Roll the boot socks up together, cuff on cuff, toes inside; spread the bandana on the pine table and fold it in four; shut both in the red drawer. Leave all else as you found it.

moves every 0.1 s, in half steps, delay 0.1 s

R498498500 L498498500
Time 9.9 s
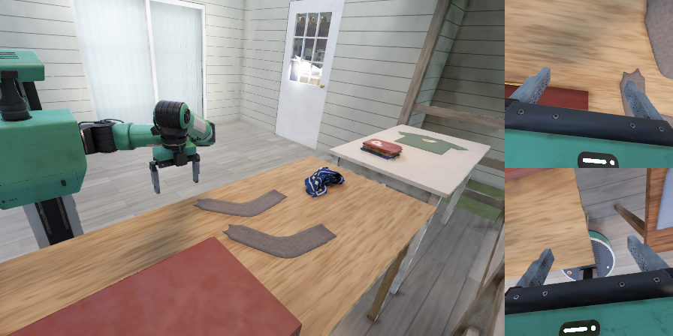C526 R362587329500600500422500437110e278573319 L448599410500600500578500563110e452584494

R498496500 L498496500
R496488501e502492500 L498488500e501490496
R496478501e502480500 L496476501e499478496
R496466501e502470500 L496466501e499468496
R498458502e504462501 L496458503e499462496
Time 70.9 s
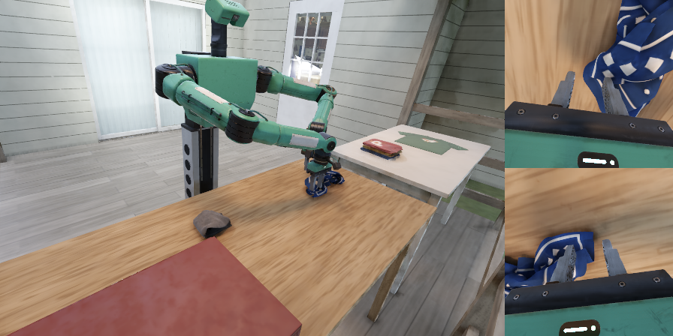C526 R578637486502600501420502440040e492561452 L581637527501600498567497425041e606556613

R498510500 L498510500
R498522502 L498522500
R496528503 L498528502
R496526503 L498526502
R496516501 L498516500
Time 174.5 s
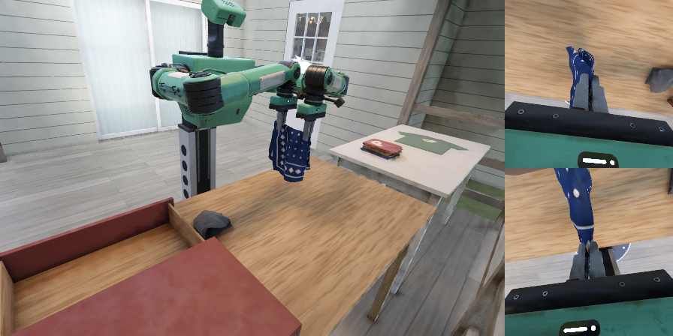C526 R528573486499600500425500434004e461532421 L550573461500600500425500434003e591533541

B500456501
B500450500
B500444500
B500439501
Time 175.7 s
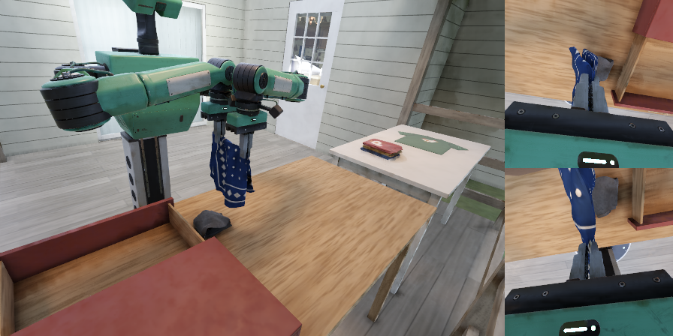C526 R473573438500600500425500434004e408532374 L495573413500600500425500434003e537533494

B500426500
B500428500
B500430501
B500433501
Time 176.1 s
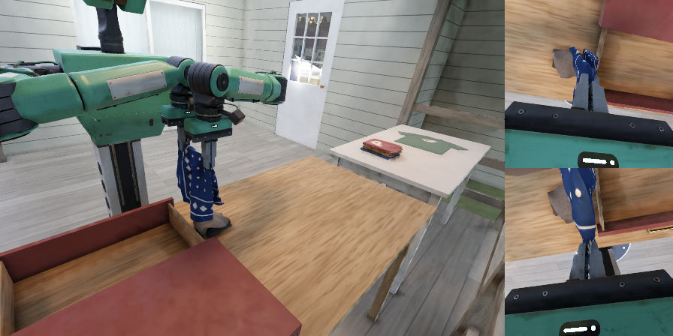C526 R447573416500600500425500434004e379532349 L469573391500600500425500434003e508533470

B500437500
B500443500
B500447500
B500453500
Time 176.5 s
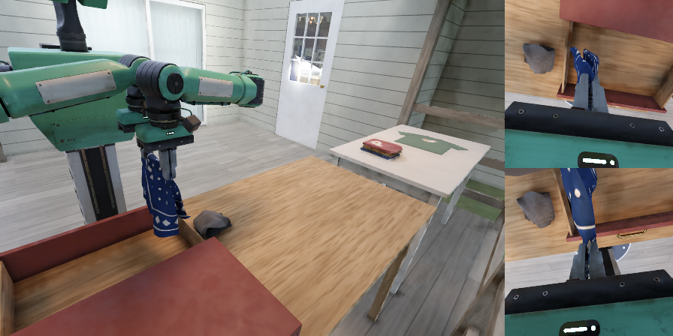C526 R430573401500600500425500434004e365532336 L452573376500600501425500434003e494533457

B500460500
B500466500
B500472501
B500480500
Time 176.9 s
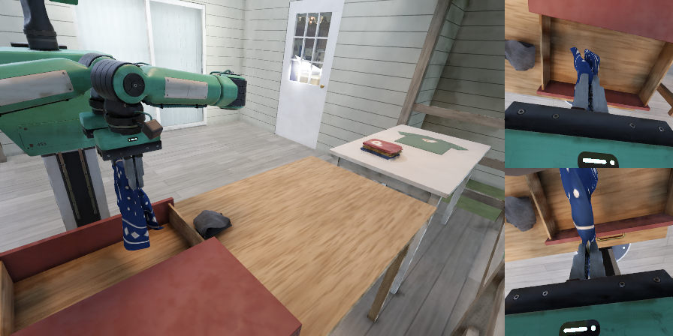C526 R415573388500600500425500434004e350532323 L437573363500600501425500434003e479533444

B500487500
hold
hold
hold
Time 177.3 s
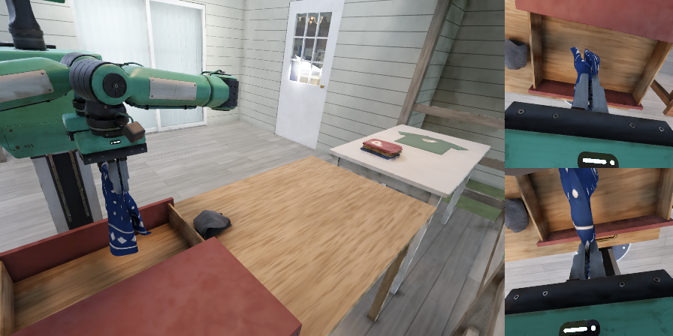C526 R412573385500600501425500434004e347532321 L434573360500600501425500434003e476533442

hold
hold
hold
hold
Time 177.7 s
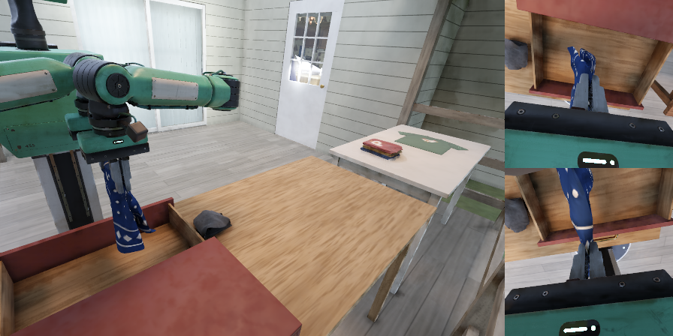C526 R412573386500600500425500434004e347532321 L434573361500600500425500434003e476533442

hold
hold
hold
hold
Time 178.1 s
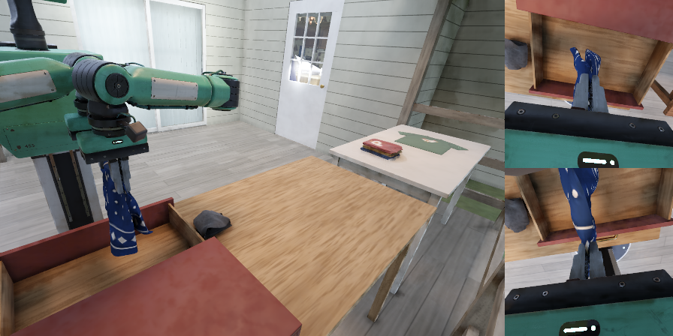C526 R412573386500600500425500434004e347532321 L434573361500600500425500434003e476533442

hold
hold
hold
hold
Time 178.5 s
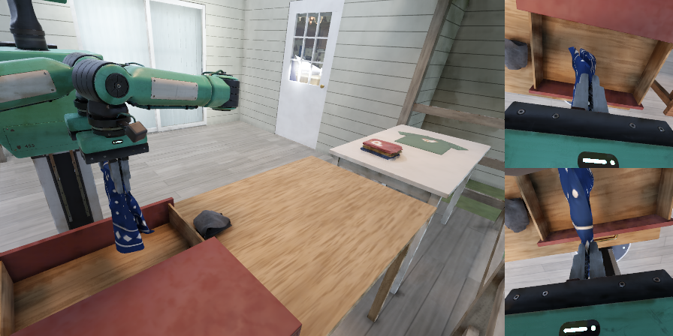C526 R412573386500600500425500434004e347532321 L434573361500600500425500434003e476533442

hold
hold
hold
hold
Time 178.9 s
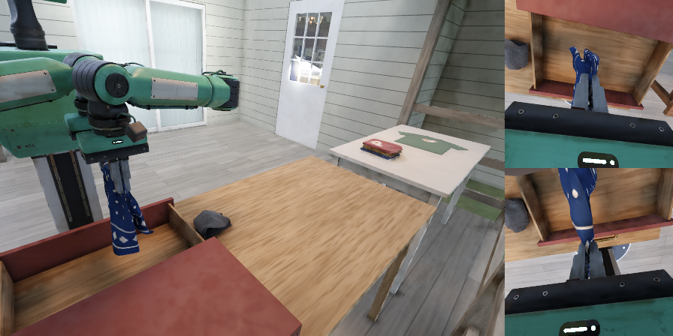C526 R412573386500600500425500434004e347532321 L434573361500600500425500434003e476533442

hold
hold
hold
hold
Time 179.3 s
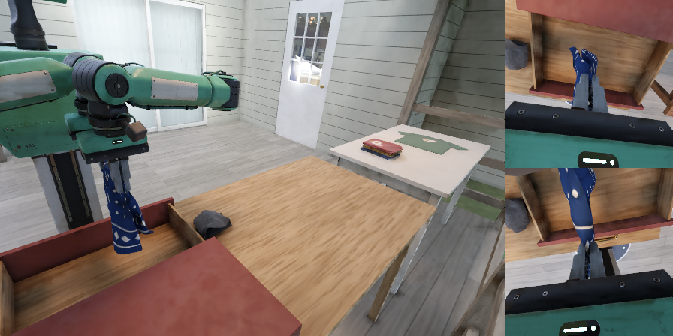C526 R412573386500600500425500434004e347532321 L434573361500600500425500434003e476533442

hold
hold
hold
hold
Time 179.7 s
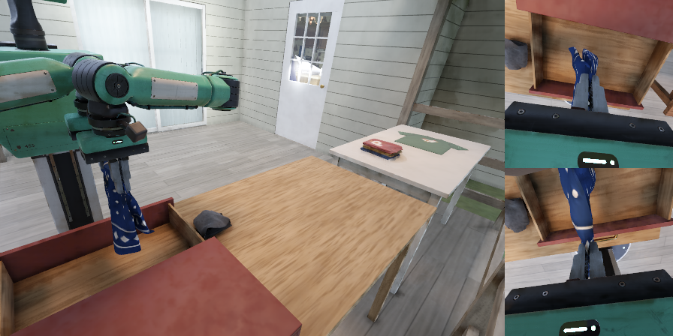C526 R412573386500600500425500434004e347532321 L434573361500600500425500434003e476533442

hold
hold
hold
hold
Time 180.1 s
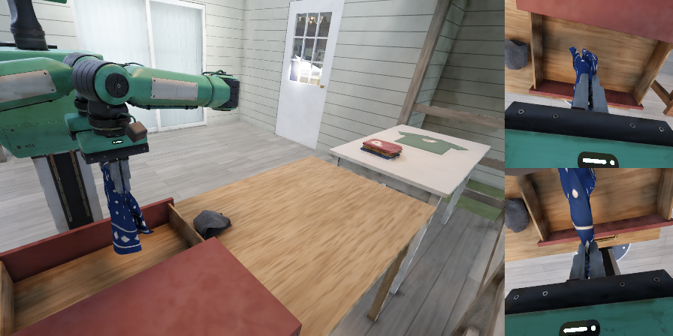C526 R412573386500600500425500434004e347532321 L434573361500600500425500434003e476533442

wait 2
R498512498 L498512498
R497530496 L497530496
R496558493500502500500 L494558493500502500500
R496578489 L494578489
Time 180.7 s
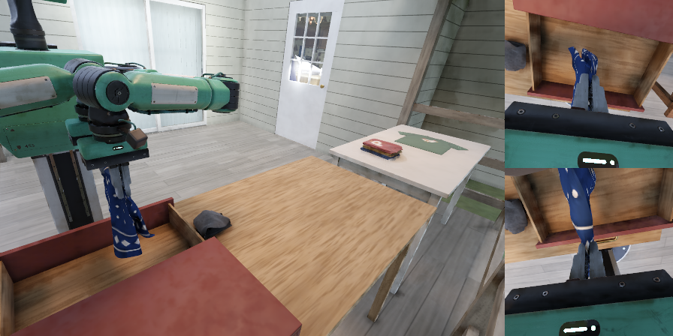C526 R412577385500600500425500434004e347534321 L434577360500600500425500434003e476534442

R493590487 L493590487
R491590487500502498500 L493590485498502500500
R487582486 L487582484
R485568485 L483566485
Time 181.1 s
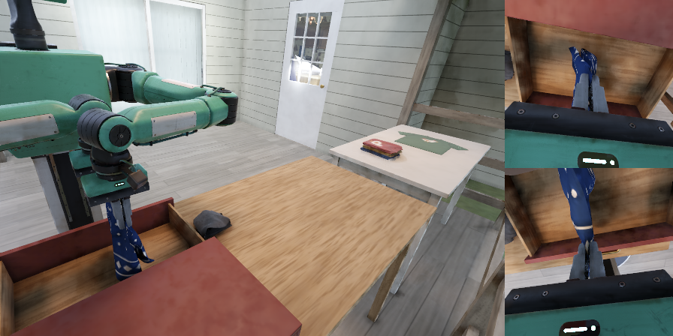C526 R411598382500600500424500435004e343546318 L433598357499600500424500435003e475546439

R483556485 L481556486
R481550488 L483550487
R486544491 L486546491
R489542494 L489542494
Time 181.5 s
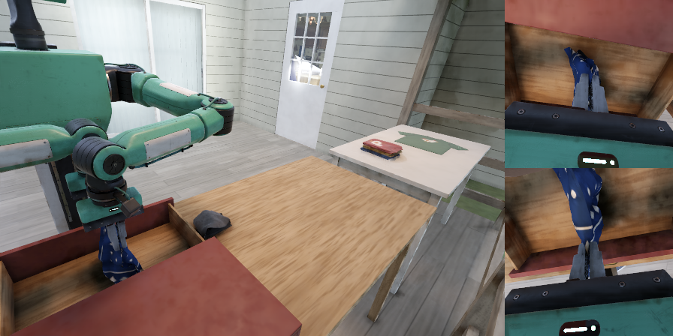C526 R408608379500600500424500435004e340551317 L430608354500600500424500435003e473550437

R493530497 L493530497
R494520499 L496518499
L496508501
R498502500
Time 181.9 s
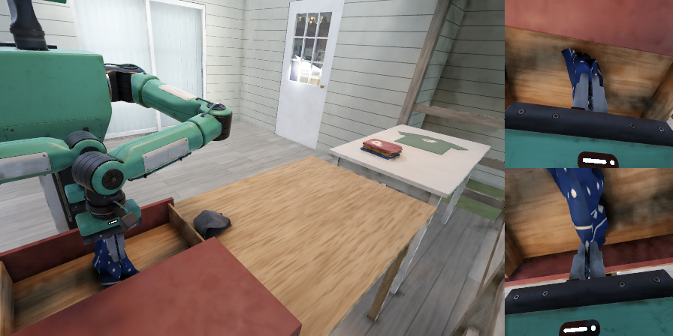C526 R407614378500600500424500435004e338555317 L429614353500600500424500435003e472554435

hold
R498498500
hold
L498498500
hold
L496498499
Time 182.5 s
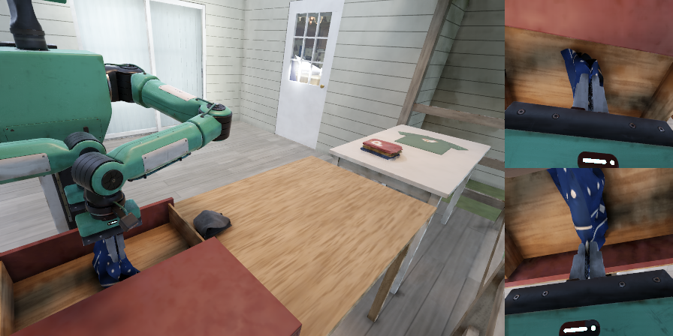C526 R407614378500600500424500435004e337555316 L429614353500600500424500435003e471554435

hold
hold
hold
hold
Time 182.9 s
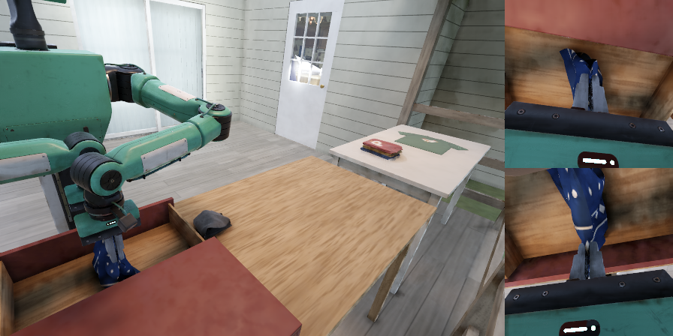C526 R407614378500600500424500435004e337555316 L429614352500600500424500435003e471554435

hold
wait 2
R493506495 L493504497
R483514489 L486514491
R472526481 L473526479
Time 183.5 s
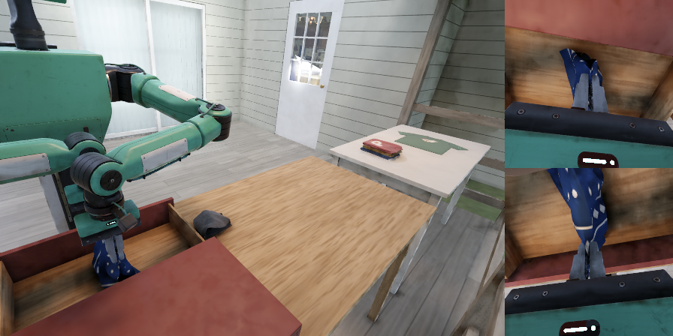C526 R407615378500600500424500435004e337555316 L428615352499600500424499435003e471554435

R464536473 L463536471
R459544468 L457544468
R456548466 L456546466
R456546466 L458546466
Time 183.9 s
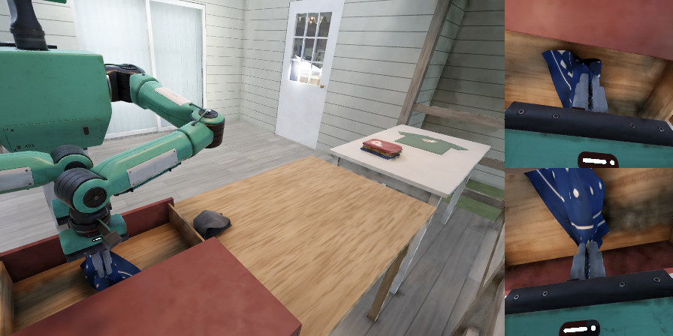C526 R400622372500600500424500435004e329558313 L422622347499600500424500435003e466559428

R457546468 L459546468
R459542468 L459542468
R461540467 L459538468
R461538469 L461536469
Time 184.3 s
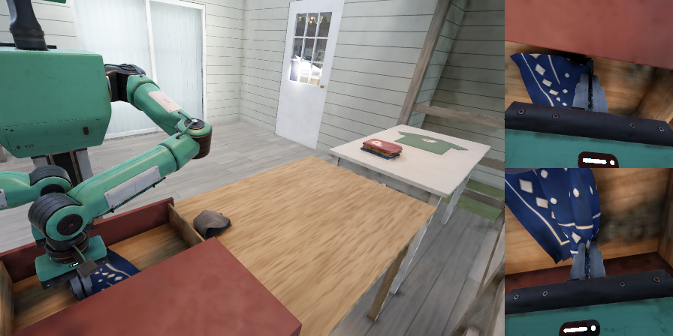C526 R392632365500600500424501435004e318562310 L413632339499600500424500435003e457564420

R464532473498500500500 L466532472
R471524479 L474524481
R483514487500500500526 L482516489498500498527
R491506496 L493506495
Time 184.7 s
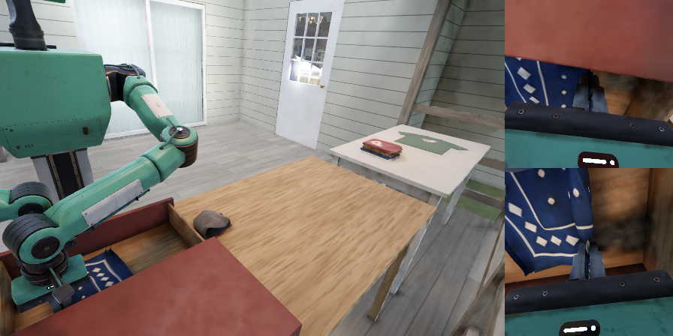C526 R384639358500600500424500435004e307564309 L406639333500600500424500435003e448568414

hold
L500496502
R500496502 L500494502
R500484500 L498484500
